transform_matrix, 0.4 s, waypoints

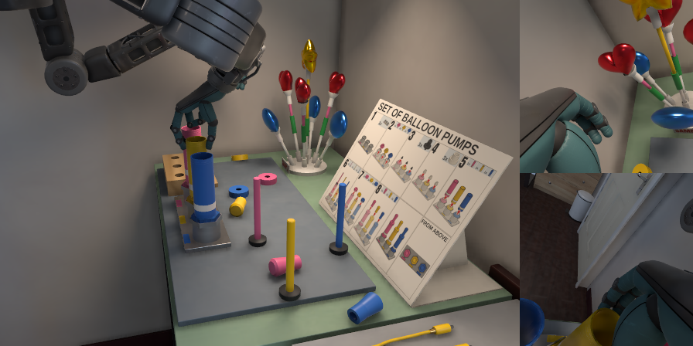R 326 29 966, 0 -1 -100, -89 46 0, 38, tips 15 20 124, 24 73 125, 7 73 125, -10 40 59. L 477 351 1015, 0 -1 -100, -81 -58 1, 56, tips 15 -11 125, 23 -82 126, 6 -83 125, -10 -40 66. Base. Camera 209 -912 1285, 25 89 -38, 96 -27 -1
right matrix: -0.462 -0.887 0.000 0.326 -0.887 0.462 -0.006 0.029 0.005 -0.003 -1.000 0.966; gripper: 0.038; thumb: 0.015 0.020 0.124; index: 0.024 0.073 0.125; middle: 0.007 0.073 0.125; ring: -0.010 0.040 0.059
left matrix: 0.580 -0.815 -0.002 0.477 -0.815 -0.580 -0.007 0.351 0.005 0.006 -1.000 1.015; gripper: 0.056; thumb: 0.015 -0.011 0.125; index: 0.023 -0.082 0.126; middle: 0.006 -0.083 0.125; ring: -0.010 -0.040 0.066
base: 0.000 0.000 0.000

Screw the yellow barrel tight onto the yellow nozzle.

right matrix: -0.974 -0.225 -0.003 0.326 -0.225 0.974 0.008 0.029 0.001 0.008 -1.000 0.965; gripper: 0.024; thumb: 0.017 0.039 0.120; index: 0.023 0.063 0.123; middle: 0.006 0.064 0.123; ring: -0.010 0.041 0.057
left matrix: 0.580 -0.815 -0.002 0.477 -0.815 -0.580 -0.007 0.350 0.004 0.005 -1.000 1.015; gripper: 0.057; index: 0.023 -0.082 0.125; ring: -0.010 -0.040 0.065
base: 0.001 0.000 0.000
